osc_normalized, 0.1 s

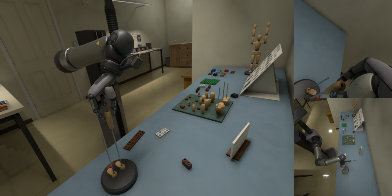R 237 -617 958, 10 -5 -99, -76 -64 -4, 6, tips 12 25 104, 13 51 105, 5 37 54, -9 36 48. Base. Camera 432 -922 1143, -22 89 -40, 98 19 -12

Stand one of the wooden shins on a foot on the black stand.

[-0.001, 0.002, -0.013, 0.000, 0.000, 0.000, 1.00, 0.000, 0.000, 0.000, 0.000, 0.000, 0.000, 0.000, 0.000, 0.000, 0.000, 0.000, 0.000, 0.000, 0.000, 0.000]
